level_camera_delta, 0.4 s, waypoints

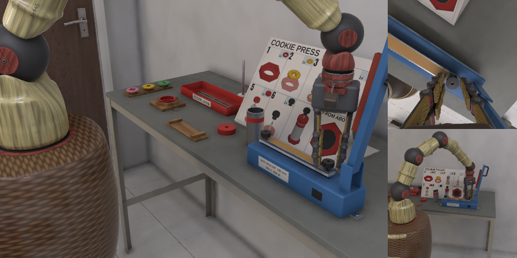R 290 458 855, 0 100 0, 93 0 -36, 33. Base. Camera 1385, -1 40 91, 100 3 0

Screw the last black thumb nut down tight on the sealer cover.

R501499500500469500483 B501500500
